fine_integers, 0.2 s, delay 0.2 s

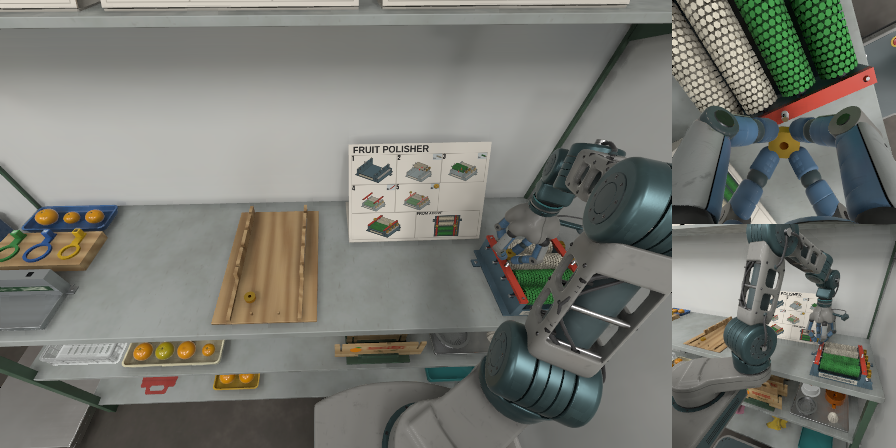R 451 -312 125, 1 0 -100, -31 95 0, 21, tips 0 -20 155, 20 0 156, 0 20 155, -20 0 155. Base. Camera 20 159 719, 68 -4 -73, -5 -100 0
45112,-31232,12492,-4944,30964,3,2101,0,-2018,15513,2031,0,15559,0,1983,15503,-1970,0,15540,0,0,0

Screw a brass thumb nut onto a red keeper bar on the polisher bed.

44984,-31481,12322,-4936,30958,-12,610,0,219,14278,-1403,0,13319,0,-1286,13370,1349,0,13305,4,0,1
